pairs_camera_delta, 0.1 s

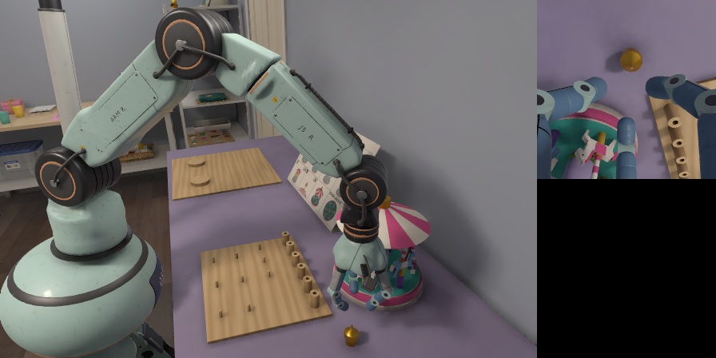R 171 232 671, 6 90 43, -83 -19 52, 40, tips 0 -28 147, 24 13 147, -24 14 146. Base. Camera 616, -5 -90 -42

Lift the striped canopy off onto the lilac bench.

position x=+9 y=-62 z=-6 rotation rx=-0.2 ry=-0.5 rz=-0.7 thumb thumb_x=+0 thumb_y=+0 thumb_z=+0 index index_x=+0 index_y=+0 index_z=+0 middle middle_x=+0 middle_y=+0 middle_z=+0
